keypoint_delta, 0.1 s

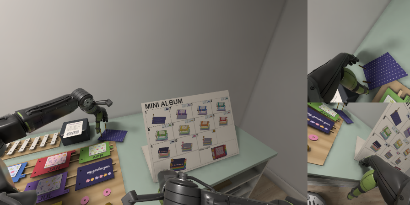R 35 470 242, 0 100 0, -4 0 100, 96, tips 15 -12 123, 21 106 124, 4 106 125, -13 107 122, -28 104 102. L -276 437 583, -1 100 -8, -3 -8 -100, 91, tips 15 6 124, 21 -100 125, 4 -100 125, -12 -101 122, -28 -100 105. Base. Head 33 27. Camera 1299, 0 46 89, 100 0 0

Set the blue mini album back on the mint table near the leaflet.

R499500502t500500500i500500500r500500500l500500500 L500502500501501504501500495t500498500i500502500m500502500r500502500l500500500 B500500500
